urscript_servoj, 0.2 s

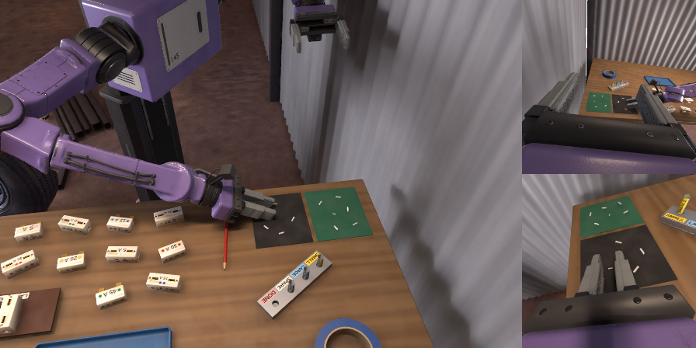R joints 152 81 3 119 39 1 45, 541 -294 20, 75 48 -45, 54 -84 0, 22. L joints 125 51 62 124 -20 14 120, 519 -7 273, 56 -83 -7, -83 -55 -4, 94. Torso joints 673. Camera 806 -788 707, -34 60 -72, 87 49 -1
servoj([2.6536, 1.4144, 0.0446, 2.0832, 0.6817, 0.0221, 0.7796]) # right
rq_move(194) # right
servoj([2.1809, 0.8909, 1.0873, 2.1670, -0.3491, 0.2438, 2.0984]) # left
rq_move(0) # left
set_torso([0.673])

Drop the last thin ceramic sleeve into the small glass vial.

servoj([2.6332, 1.4158, 0.0629, 2.0797, 0.6804, 0.0217, 0.7789]) # right
rq_move(235) # right
servoj([2.1790, 0.8885, 1.0883, 2.1635, -0.3489, 0.2427, 2.0993]) # left
